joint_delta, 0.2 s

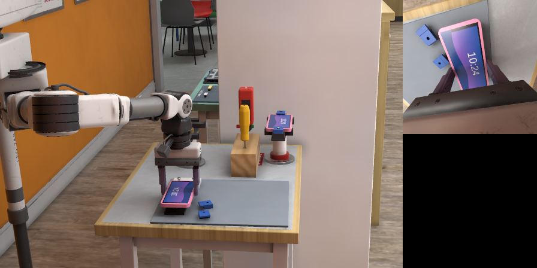R joints 63 102 -95 127 -84 79 154, 626 0 43, 0 0 -100, -100 2 0, 72. Torso joints 630. Base. Camera 859 -1475 665, -11 95 -30, 99 11 -3

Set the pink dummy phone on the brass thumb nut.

R493513559498546540432490 B500500500
